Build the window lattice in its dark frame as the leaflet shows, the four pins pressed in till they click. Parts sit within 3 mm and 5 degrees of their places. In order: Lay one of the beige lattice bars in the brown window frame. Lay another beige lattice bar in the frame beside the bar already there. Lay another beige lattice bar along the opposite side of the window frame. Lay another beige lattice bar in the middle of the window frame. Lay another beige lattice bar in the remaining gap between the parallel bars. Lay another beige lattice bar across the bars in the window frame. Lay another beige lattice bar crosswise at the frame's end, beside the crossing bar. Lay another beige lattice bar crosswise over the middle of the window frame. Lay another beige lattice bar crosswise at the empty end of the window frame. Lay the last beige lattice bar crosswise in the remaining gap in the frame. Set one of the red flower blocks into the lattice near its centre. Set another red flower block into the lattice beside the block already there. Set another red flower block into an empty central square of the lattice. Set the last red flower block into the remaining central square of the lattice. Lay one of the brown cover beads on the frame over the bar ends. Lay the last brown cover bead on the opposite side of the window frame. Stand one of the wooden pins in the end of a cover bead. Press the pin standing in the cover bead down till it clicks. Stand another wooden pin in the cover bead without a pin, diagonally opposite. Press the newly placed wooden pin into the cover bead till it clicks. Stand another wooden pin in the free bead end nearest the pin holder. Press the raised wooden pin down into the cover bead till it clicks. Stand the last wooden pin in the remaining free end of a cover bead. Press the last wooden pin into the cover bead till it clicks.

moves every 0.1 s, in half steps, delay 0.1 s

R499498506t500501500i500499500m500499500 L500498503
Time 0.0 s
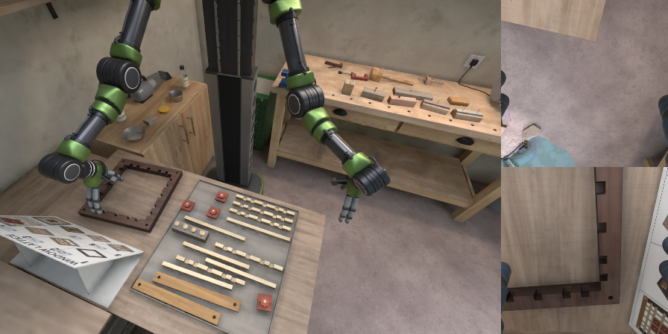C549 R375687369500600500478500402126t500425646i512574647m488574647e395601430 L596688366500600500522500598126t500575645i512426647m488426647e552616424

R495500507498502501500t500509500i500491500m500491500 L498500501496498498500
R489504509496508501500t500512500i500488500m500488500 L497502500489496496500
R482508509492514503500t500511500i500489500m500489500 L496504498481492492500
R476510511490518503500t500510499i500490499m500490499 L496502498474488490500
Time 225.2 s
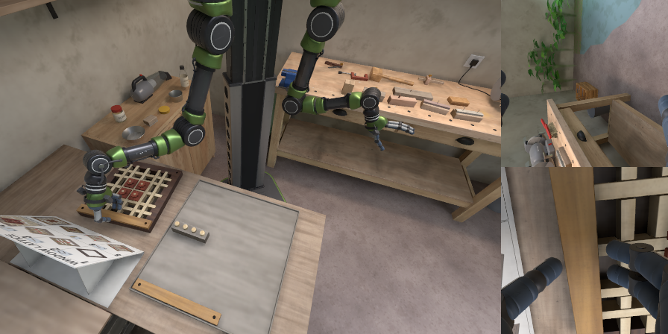C549 R373706360498600505523496597038t500472645i512527647m488527646e442661431 L671675443581542459463591519126t500575645i512426647m488426647e561667499

hold
hold
R501496502i500499499
R506482501495500504500t500501500i500498499m500499500
R512468499492500509500t500507499i500494499m500495499
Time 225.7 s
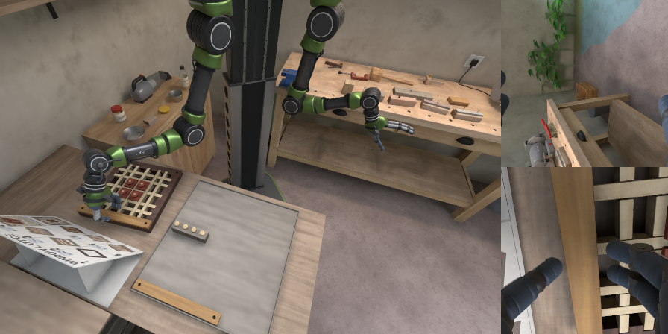C549 R373705360498600505523496597038t500472645i512527647m488527646e442661431 L671675443581542459463591519126t500575645i512426647m488426647e561667499

R521462494484500515500t500501500i500499500m500499500
R530466489480502520500t500507498i500495499m500494499
R537472486473502524500t500500501i500500501m500499501
R542480485470502526500t500505499i500497499m500497499
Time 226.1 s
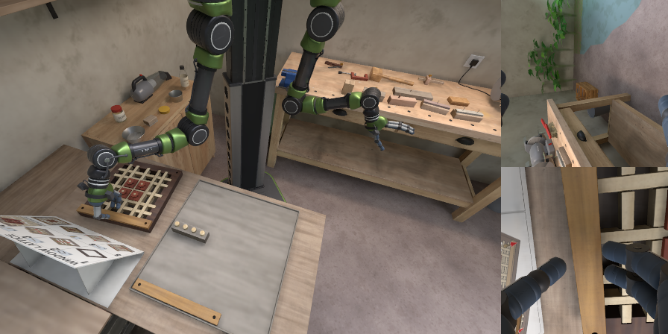C549 R375700359491600497523505597031t500475645i512523646m488524646e447663435 L671675443581542460463591519126t500575645i512426647m488426647e561667499

R545488483465500527500t500498502i500501501m500500501
R548494480465500527500t500499501
R550498476463500527500m500501501
R553500474461500525500
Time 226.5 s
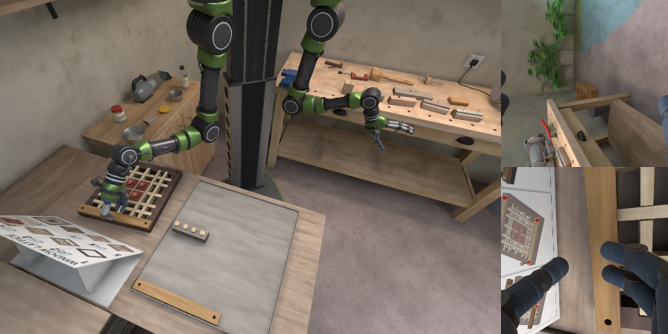C549 R383698355475594479521527594029t500477645i512522646m488523646e459667444 L671675443581542460463591519126t500575645i512426647m488426647e561667499

R558502470460500521500
R560500466458500518500
R566502458457498513500
R571502455457498510500
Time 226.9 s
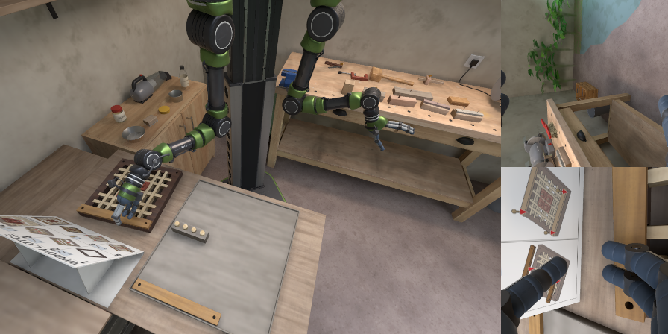C549 R392697349463583458516550585030t500476646i512523647m488523647e469668454 L671675444581542460463591519126t500575645i512426647m488426647e561667499

R567502455464496506500
R559500459471496502500
R552500459476496498500
R549500462479496496500
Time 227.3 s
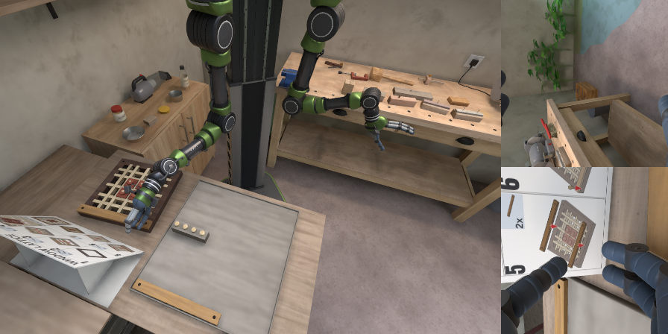C549 R404697340461570440512568572030t500476646i512523647m488523647e473668460 L671675444581542459463591519126t500575645i512426647m488426647e561667499

R543500464483496495500
R538498468488496494500
R534496469491496495500
R532496470492496493500
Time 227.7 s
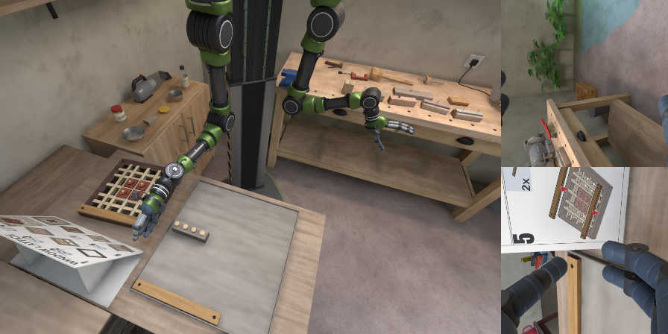C549 R411698334463564433512575565030t500476646i512523647m488523647e472668460 L671675444581542459463591519126t500575645i512426647m488426647e561667499

R532498470491496492500
R537498466491496492500
R554498445492494486500
R566498428494492482500
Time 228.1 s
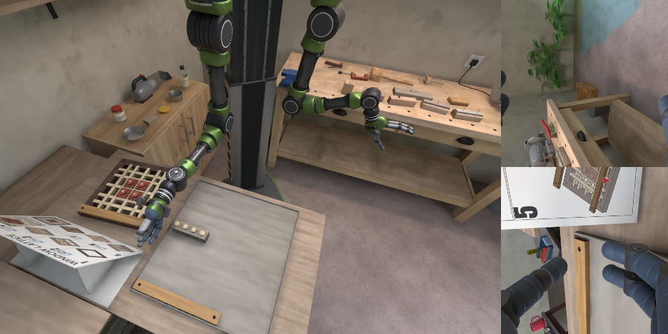C549 R417698328468563429515577562030t500476646i512523647m488523647e471668458 L671675444581542459463591519126t500575645i512426647m488426647e561667499

R561498432496492482500
R543498448503494485500
R532498463509496488500e491498466 Le500500500
R527496469511496489500
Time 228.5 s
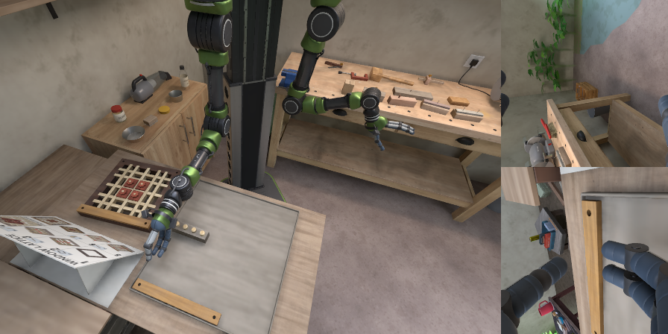C549 R428698316477564426519577561030t500476646i512523647m488523647e468667451 L671675443581542459463591519126t500575645i512426647m488426647e561666499

R530496467511494489500
R541488455517492486500
R551492442526490482500
R553494435535490480500
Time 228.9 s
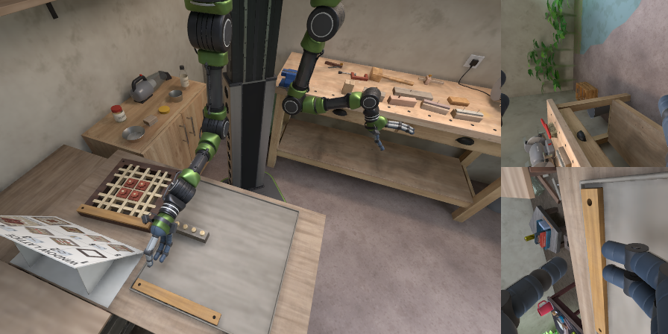C549 R430698312480568429524573564030t500476646i512523647m488523647e467667446 L671675444581542459463591519126t500575645i512426647m488426647e561667499

R544496443541494481500
R534494453542498482500
R528494461543500484500
R523496464543500487500
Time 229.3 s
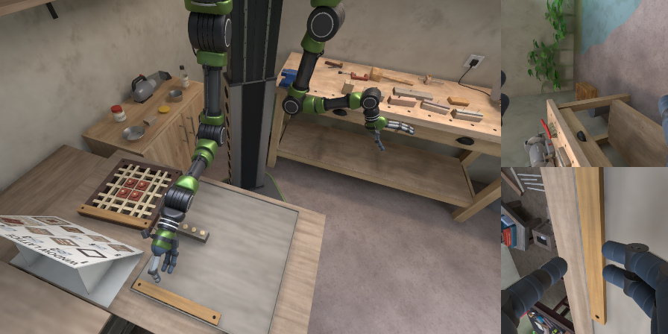C549 R439698302491584446528554579030t500476646i512523647m488523647e465665431 L671675443581542459463591519126t500575645i512426647m488426647e561667499

R521498466543500487500
R517500466543500490500
R515502468543500490500
R515506470543500490500
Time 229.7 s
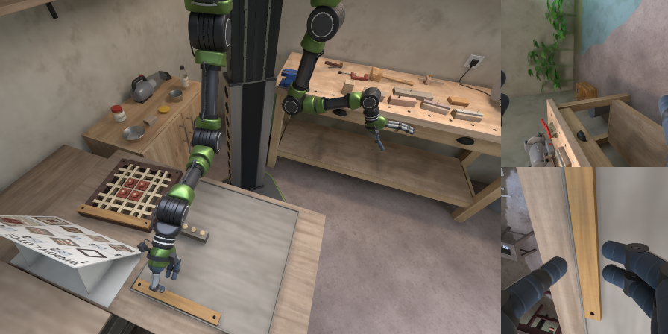C549 R443698296498595469531530590030t500476646i512523647m488523647e463658414 L671675444581542459463591519126t500575645i512426647m488426647e561667499

R515508473544500491500
R513510475544500491500
R512512476542500492500
R511516479538500493500
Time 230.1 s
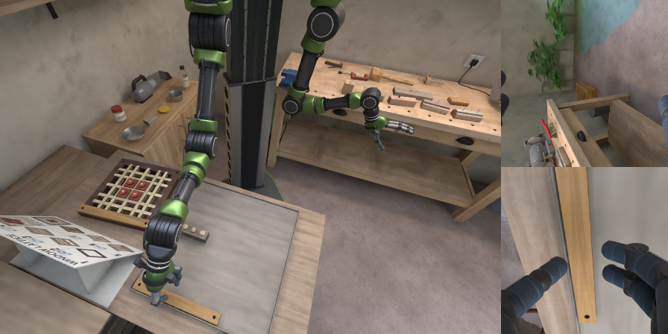C549 R445700291503600495532503595030t500476646i512523647m488523647e461647396 L671675443581542459463591519126t500575645i512426647m488426647e560667499

R509518483532500495500
R507516489523500497500
R503516495516502498500
R503514500509502498500
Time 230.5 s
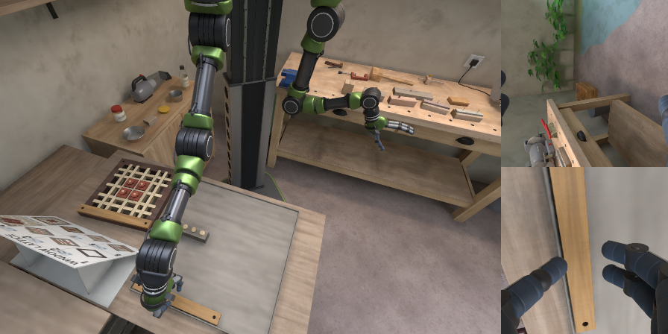C549 R447704288506598516532483593030t500476646i512523647m488523647e460630380 L671675443581542459463591519126t500575645i512426647m488426647e560667499

hold
hold
hold
hold
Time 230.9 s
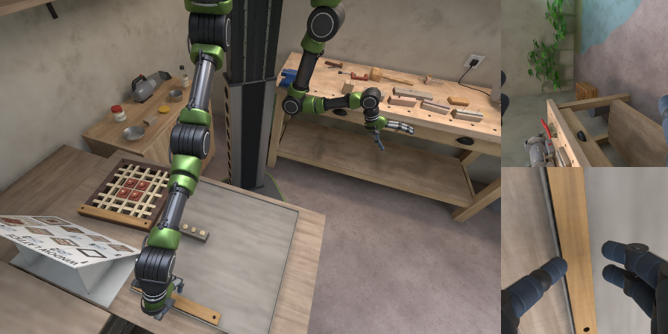C549 R447706288507598520533479592030t500476646i512523647m488523647e459623375 L671675444581542459463591519126t500575645i512426647m488426647e560667499

R502506503
R501514502
R501518502
R501514504e496422460
R501508507e497436467
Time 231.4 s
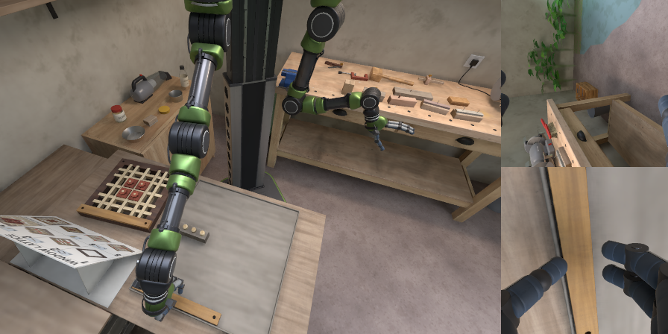C549 R447708287507598520533479592030t500476646i512523647m488523647e459619373 L671675443581542459463591519126t500575645i512426647m488426647e560667499

Re498460481
hold
hold
hold
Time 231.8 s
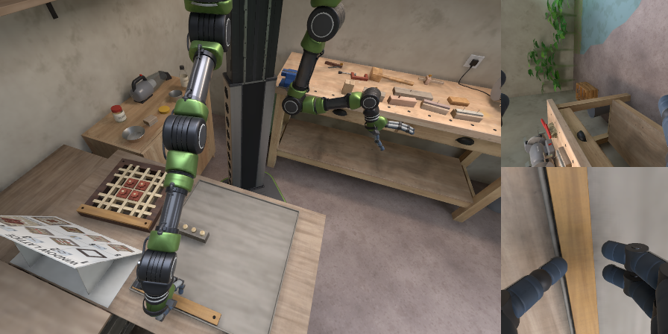C549 R447709288507598520533479592030t500476646i512523647m488523647e458610369 L671675443581542459463591519126t500575645i512426647m488426647e560667499

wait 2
Re500494497
Re500484490 L501506502
Re499482486 L501510502
Re500490490 L500512503
